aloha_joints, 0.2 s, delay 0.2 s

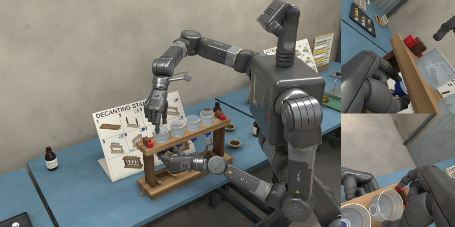R joints 106 35 -99 104 103 -49 -2, 440 -22 277, 0 0 -100, 35 93 0, 44, tips 15 6 125, 15 87 126, 7 44 74, -10 41 66, -21 39 60. L joints -6 7 -32 115 -38 -21 129, 435 -16 165, 55 -84 -1, -84 -55 1, 14, tips 16 -26 124, 16 -65 125, 7 -45 63, -10 -43 56, -22 -42 51. Torso joints 337. Base. Camera 443 1126 910, -3 -89 -45, -100 6 -4
[-0.104, 0.119, -0.560, 2.007, -0.667, -0.372, 2.246, 0.15, 0.016, -0.026, 0.124, 0.016, -0.065, 0.125, 0.007, -0.045, 0.063, -0.010, -0.043, 0.056, -0.022, -0.042, 0.051, 1.848, 0.617, -1.736, 1.823, 1.795, -0.861, -0.034, 0.46, 0.015, 0.006, 0.125, 0.015, 0.087, 0.126, 0.007, 0.044, 0.074, -0.010, 0.041, 0.066, -0.021, 0.039, 0.060, 0.337, 0.000, 0.000, 0.000]

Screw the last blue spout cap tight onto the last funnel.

[-0.104, 0.118, -0.560, 2.007, -0.668, -0.371, 2.246, 0.00, 0.016, -0.044, 0.119, 0.018, -0.046, 0.119, 0.007, -0.045, 0.063, -0.010, -0.043, 0.056, -0.022, -0.042, 0.051, 1.611, 0.460, -1.443, 1.448, 2.124, -1.362, -1.018, 0.46, 0.015, 0.006, 0.125, 0.015, 0.088, 0.126, 0.007, 0.044, 0.074, -0.010, 0.040, 0.066, -0.022, 0.039, 0.060, 0.337, 0.000, 0.000, 0.000]
